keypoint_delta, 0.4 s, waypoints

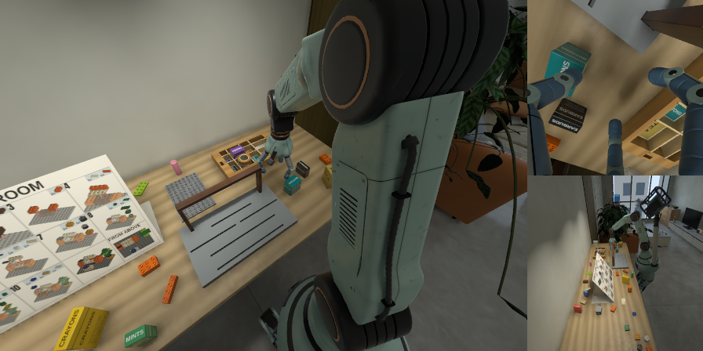R 50 498 473, 0 100 0, -65 0 76, 80, tips 0 -48 147, 42 24 147, -41 24 146. Base. Head -36 49. Camera 1529, 0 75 66, 100 0 0

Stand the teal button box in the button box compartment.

R562504460502499506501501493t500500500i500500500m500500500 E500500
